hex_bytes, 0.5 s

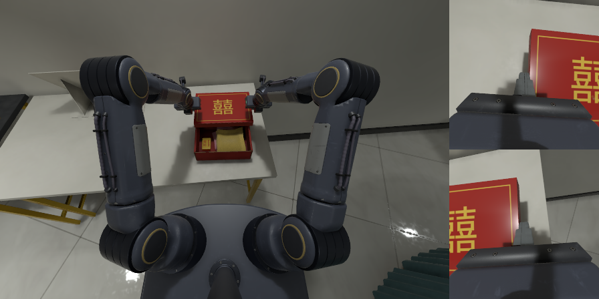R 142 648 617, -7 87 50, 100 5 6, 0. L -159 648 607, 4 86 50, 100 -5 1, 0. Base. Head 0 60. Camera 779, 0 87 50, 100 0 0

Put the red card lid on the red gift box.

800800800800800800F9A800800800800800800F446D8800800800800
